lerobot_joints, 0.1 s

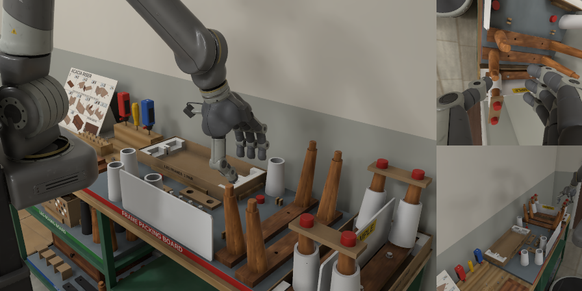R joints 56 5 6 131 17 35 -93, 398 -309 1112, 35 -7 -93, 91 24 33, 60, tips 0 -43 176, 30 40 178, 0 40 178, -30 40 178. Torso joints 857. Base. Camera -206 -923 1515, 60 70 -39, 75 -66 0
{"j1.pos": 55.7, "j2.pos": 5.2, "j3.pos": 5.6, "j4.pos": 130.7, "j5.pos": 17.1, "j6.pos": 35.0, "j7.pos": -93.4, "grip.pos": 39, "thumb_x.pos": 0.0, "thumb_y.pos": -43.3, "thumb_z.pos": 176.0, "index_x.pos": 30.3, "index_y.pos": 40.3, "index_z.pos": 178.2, "middle_x.pos": 0.0, "middle_y.pos": 40.2, "middle_z.pos": 178.2, "ring_x.pos": -30.3, "ring_y.pos": 40.3, "ring_z.pos": 178.2, "t1.pos": 857.4, "forward.pos": 0.0, "left.pos": 0.0, "turn_left.pos": 0.0}

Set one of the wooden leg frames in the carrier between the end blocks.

{"j1.pos": 56.7, "j2.pos": 7.1, "j3.pos": 3.2, "j4.pos": 129.7, "j5.pos": 17.9, "j6.pos": 31.7, "j7.pos": -87.4, "grip.pos": 40, "thumb_x.pos": 0.0, "thumb_y.pos": -43.0, "thumb_z.pos": 176.0, "index_x.pos": 30.3, "index_y.pos": 40.3, "index_z.pos": 178.2, "middle_x.pos": 0.0, "middle_y.pos": 40.3, "middle_z.pos": 178.1, "ring_x.pos": -30.3, "ring_y.pos": 40.3, "ring_z.pos": 178.2, "t1.pos": 857.3, "forward.pos": -0.2, "left.pos": 0.0, "turn_left.pos": 0.0}
